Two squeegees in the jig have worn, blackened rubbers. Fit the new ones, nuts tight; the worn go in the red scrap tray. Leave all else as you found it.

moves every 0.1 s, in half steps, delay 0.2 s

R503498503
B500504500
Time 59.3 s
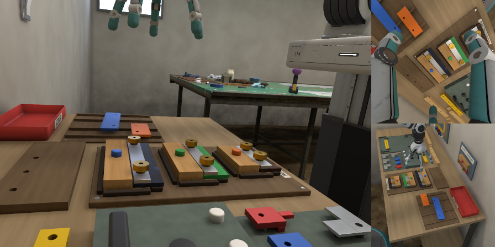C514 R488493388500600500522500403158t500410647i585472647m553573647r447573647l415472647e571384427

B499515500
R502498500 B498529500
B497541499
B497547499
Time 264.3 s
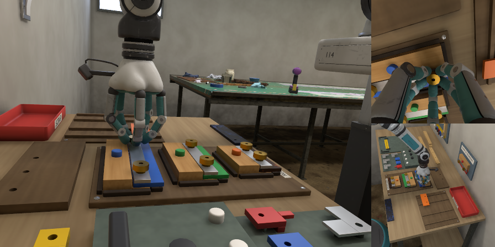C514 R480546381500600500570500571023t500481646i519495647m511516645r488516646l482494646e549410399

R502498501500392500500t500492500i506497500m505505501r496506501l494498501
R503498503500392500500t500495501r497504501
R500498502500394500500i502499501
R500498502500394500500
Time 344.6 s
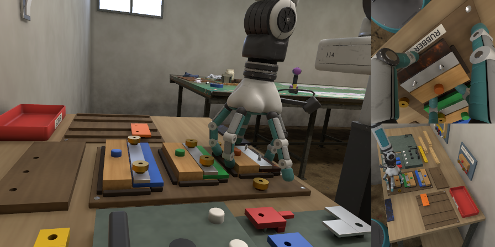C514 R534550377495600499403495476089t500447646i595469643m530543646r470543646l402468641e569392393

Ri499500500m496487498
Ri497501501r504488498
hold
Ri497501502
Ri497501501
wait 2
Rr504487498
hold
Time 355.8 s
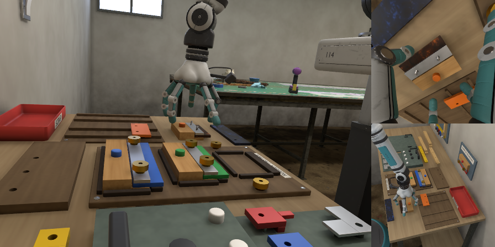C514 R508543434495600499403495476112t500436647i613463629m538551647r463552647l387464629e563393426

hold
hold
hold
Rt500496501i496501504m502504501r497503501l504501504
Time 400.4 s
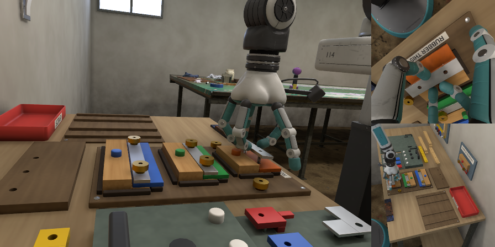C514 R537547378501600499403501475023t500480634i594470642m511516633r489516633l407469643e571389394

R502506501
R503506503
R503506503
hold
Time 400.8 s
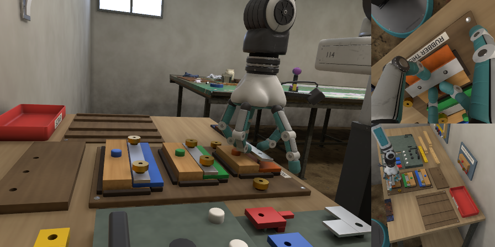C514 R537548378501600499403501475023t500480634i594470642m511516633r489516633l407469643e571390394

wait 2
Rt500503497m501498499r500498499
R502496501t500501500m500499500r500499500
Rt500499500m500501500r500501500
R500496502m501501500r499501500
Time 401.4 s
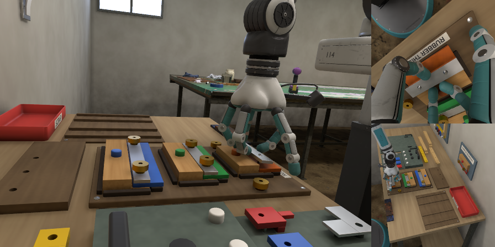C514 R538549378501600499403501475023t500480634i594470642m511516633r489516633l407469643e570391394

R501494504t500498500
R501492504t500496500i508497495m503503500r497503500l492497495
R502490501t500494500i513496492m504506500r496506500l487496492
R502488501t500493499i514495491m505507500r495507500l487496491
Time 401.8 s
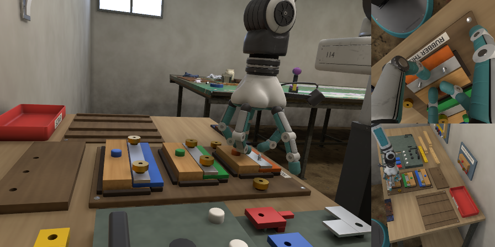C514 R538548378501600499403501475025t500479634i594470642m512516633r488516633l407469643e570390394

R500480502i511496492l490497492
R500472502i507498494l493498494
R500468502500500502500i505499496l492498493
R498468500500502502500i503499497
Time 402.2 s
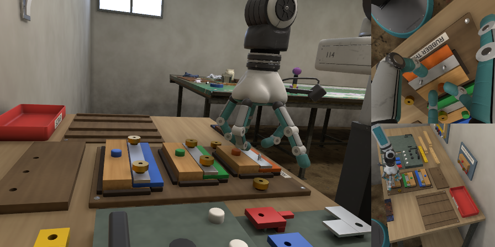C514 R538545378501600499403501475042t500471633i609465633m517523633r483523633l395466636e574388396

R498478500l496499496
hold
Ri503499497l498499498
Ri504499496l497499497
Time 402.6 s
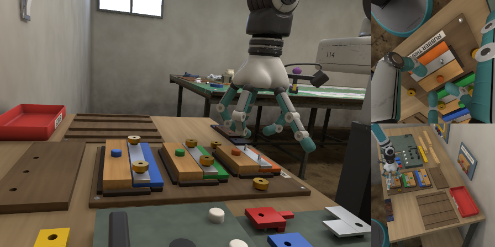C514 R537540378500600499403500476043t500470633i611464631m517524633r483524633l389464631e577385397

hold
R503494503l498499498
R503490503i502499498
R500492502
Rl500500499
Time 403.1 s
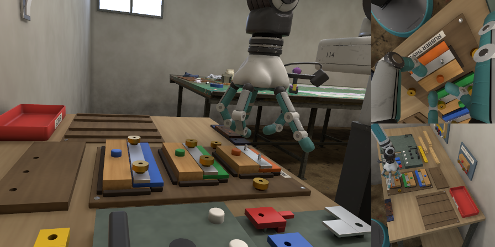C514 R537539378500600499403500476043t500470633i610464631m517524633r483524633l388464630e578385397

Ri503499497
hold
Rl499500500
Rt500493506i498501501m504505505r496506505l503501503
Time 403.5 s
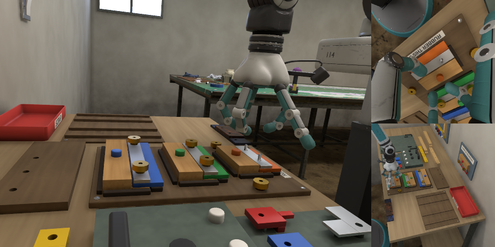C514 R537539378500600499403500476043t500470633i611464631m517524633r483524633l388464630e578385397

Rt500476514i490503508m515521514r485521514l512504510
Rt500459515i481506513m525535515r475535515l521507515
Rt500453508i480507511m530541508r470541508l523507514
Rt500466501i486505506
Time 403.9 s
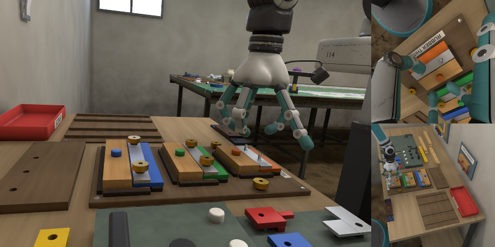C514 R537539378500600499403500476059t500462640i606465635m522530639r478530639l391465632e578385397

Rt500479497m512517497r488517497l509503504
hold
Rm502503499
Rt500498500
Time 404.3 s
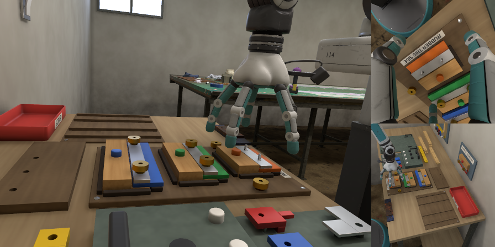C514 R537539378500600499403500476156t500415648i585473647m551570648r449570648l413471646e578385397

R502498501500498500500t500505501i498500501m499499500r501499500l503501501
R501498498500486500500t500509500i494502500m497495500r503496500l506502500
R501498494500476502500t500511500i491503500m495493500r505493500l509503500
R502500491500470502500t500509500i490503500m494492500r506492500l510503500
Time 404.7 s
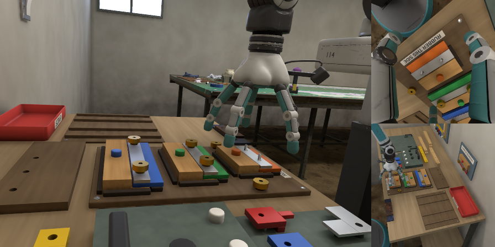C514 R537539378500600500403500476158t500411647i585473646m553572647r448572647l414472646e578385397

R502500489500468500500t500507500i490503500m494492500r506492500l510503500
R500498490500470500500t500506500i490503500m494491500r506492500l510503500
R500498490500470500500t500505500i489503500m494491500r506491500l510504500
R502500489500468500500t500505500i489503500m494491500r506491500l511504500
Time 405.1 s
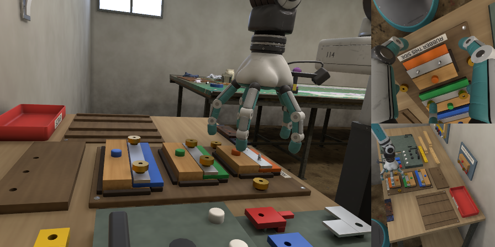C514 R537539375500600500412500453136t500425647i572477647m545562647r455562647l428476647e578385396

R502500489500468500500t500506500i489504500m494491500r506491500l511504500
R502498491500470500500t500507500i489504500m493491500r506491500l511503500
R502498491500470500500t500507500i489504500m493491500r506491500l511503500
R500500490500470500500t500508500i489504500m493491500r507491500l511503500
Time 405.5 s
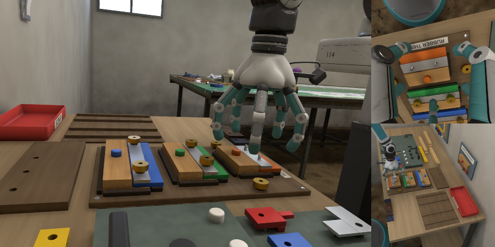C514 R537539372500600500425500434114t500432647i559481647m538551647r463551647l440481647e578385394

R500500490500470500500t500508500i489504500m493491500r507491500l511504500
R502498489500468500500t500509500i489504500m493491500r507491500l511504500
R502498489500468500500t500509500i488504500m493491500r507490500l511504500
R500500490500470500500t500510500i488504500m493490500r507490500l512504500
